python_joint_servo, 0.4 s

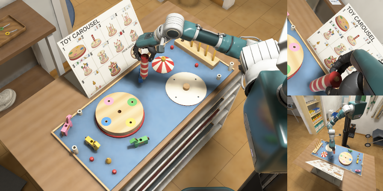R joints -27 41 39 116 43 -71 12, 368 -484 231, 0 0 -100, 94 -34 0, 27, tips 15 25 124, 24 67 125, 6 66 125, -10 43 56, -22 41 51. Torso joints 891. Base. Camera 392 365 1193, -1 -56 -83, -100 2 1
arm.servo_j([-0.471, 0.713, 0.676, 2.024, 0.757, -1.246, 0.201])
arm.gripper.move(0.027)
arm.move_thumb(0.015, 0.025, 0.124)
arm.move_index(0.024, 0.067, 0.125)
arm.move_middle(0.006, 0.066, 0.125)
arm.move_ring(-0.010, 0.043, 0.056)
arm.move_little(-0.022, 0.041, 0.051)
torso.move(0.891)
base.move(0.000, 0.000, 0.000)

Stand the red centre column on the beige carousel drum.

arm.servo_j([-0.323, 0.789, 0.387, 1.994, 0.797, -1.164, 0.123])
arm.gripper.move(0.012)
arm.move_thumb(0.016, 0.041, 0.120)
arm.move_index(0.023, 0.058, 0.123)
arm.move_middle(0.006, 0.058, 0.123)
arm.move_little(-0.021, 0.041, 0.051)
